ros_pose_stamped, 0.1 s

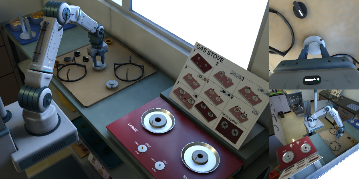R 538 266 37, 0 0 -100, 100 -2 0, 41. Base. Camera -189 -1023 1114, 46 60 -66, 79 -61 0
pose: {position: {x: 0.5376, y: 0.2664, z: 0.0372}, orientation: {x: 0.713, y: 0.701, z: -0.001, w: 0.001}}
gripper: {position: 0.0408}
base: {forward: 0.0000, left: 0.0000, turn_left: 0.000}

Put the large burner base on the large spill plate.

pose: {position: {x: 0.5367, y: 0.2597, z: 0.0535}, orientation: {x: 0.704, y: 0.711, z: -0.002, w: 0.001}}
gripper: {position: 0.0301}
